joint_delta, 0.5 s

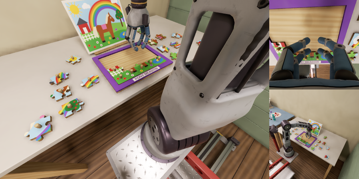R joints 22 0 118 1 63 69, 672 -143 77, -1 1 -100, -3 -100 -1, 20, tips 18 -18 147, 18 18 147, -18 17 146, -18 -18 147. Torso joints 124. Base. Camera 302 146 328, 49 -36 -79, -59 -81 0

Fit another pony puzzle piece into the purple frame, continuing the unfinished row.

R613621351492523398500t500500500i500500500m500500500r500500500
